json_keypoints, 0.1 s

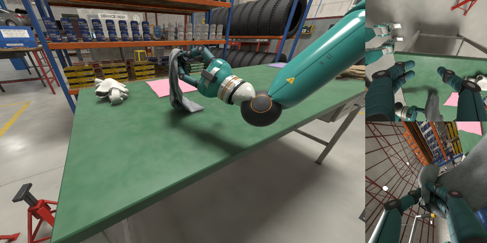R 539 -267 996, 94 18 29, 17 48 -86, 1, tips 0 -12 146, 12 5 147, -12 7 147. L 499 129 999, 0 -25 -97, 100 0 0, 45, tips 0 32 145, 12 -30 146, -12 -31 146. Base. Head -32 31. Camera 185 -47 1052, 73 -45 -52, -52 -85 0
{"right": {"points": [426.1, -289.0, 961.3, 537.2, -272.3, 1004.9, 540.8, -262.1, 986.7], "thumb": [0.0, -12.2, 145.7], "index": [11.5, 5.1, 146.6], "middle": [-11.5, 7.0, 147.4]}, "left": {"points": [499.6, 159.0, 1115.7, 532.0, 129.4, 999.3, 466.6, 129.6, 999.4], "thumb": [0.0, 31.8, 145.4], "index": [11.5, -30.4, 146.3], "middle": [-11.5, -30.9, 146.3]}, "base": [0.0, 0.0, 0.000], "head": [-0.550, 0.548]}

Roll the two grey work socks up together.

{"right": {"points": [426.9, -287.5, 958.2, 537.4, -273.4, 1003.9, 540.4, -261.2, 988.4], "thumb": [0.0, 13.0, 131.9], "index": [11.5, -13.1, 136.9], "middle": [-11.5, -13.7, 137.1]}, "left": {"points": [499.5, 159.2, 1115.9, 531.9, 129.6, 999.5, 466.6, 129.8, 999.6], "thumb": [0.0, 32.3, 145.4], "index": [11.5, -30.4, 146.2], "middle": [-11.5, -30.9, 146.4]}, "base": [0.1, -0.2, 0.000]}
